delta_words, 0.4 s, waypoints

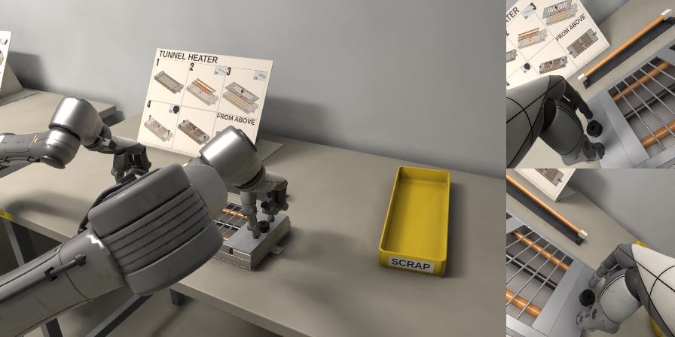R -13 550 828, 0 100 0, 53 0 85, 27, tips 14 21 134, 16 81 136, 7 47 80, -11 43 71. L -314 549 1019, 0 100 0, -54 0 -84, 26, tips 14 -21 134, 16 -80 135, 7 -47 80, -11 -44 71. Base. Camera 605, -3 46 89, 100 6 0

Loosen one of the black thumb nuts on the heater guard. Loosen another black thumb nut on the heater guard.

R left 10 near 15 close 1t500500500i500499500m500500500r500500500 L left 10 near 15 tipaway 0t499500500i500500500m500500500r500500500
